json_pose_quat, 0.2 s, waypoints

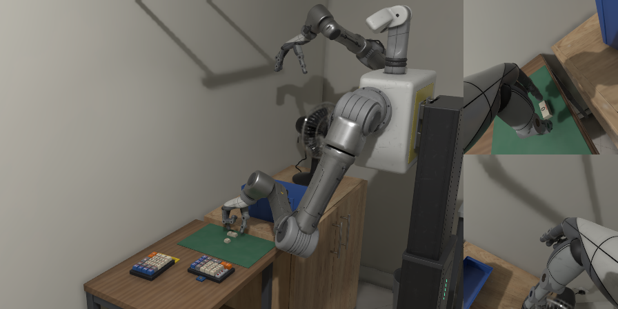R 535 -257 1382, 0 0 -100, 100 -6 0, 104, tips 9 -10 133, 25 112 135, 7 113 135, -11 113 131. L 546 122 835, 0 0 -100, -100 -3 0, 25, tips 14 -22 134, 16 -80 136, 7 -47 80, -10 -44 71. Base. Camera -365 1536 1647, 52 -80 -30, -83 -55 1
{"right": {"position": [0.535, -0.257, 1.382], "rotation": [0.001, -0.729, -0.685, -0.001], "gripper": 0.104, "thumb": [0.009, -0.010, 0.133], "index": [0.025, 0.112, 0.135], "middle": [0.007, 0.113, 0.135], "ring": [-0.011, 0.113, 0.131]}, "left": {"position": [0.546, 0.122, 0.835], "rotation": [0.000, -0.719, 0.695, 0.000], "gripper": 0.025, "thumb": [0.014, -0.022, 0.134], "index": [0.016, -0.080, 0.136], "middle": [0.007, -0.047, 0.080], "ring": [-0.010, -0.044, 0.071]}, "base": [0.000, 0.000, 0.000]}

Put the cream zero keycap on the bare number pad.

{"left": {"position": [0.549, 0.125, 0.830], "thumb": [0.014, -0.023, 0.134]}}
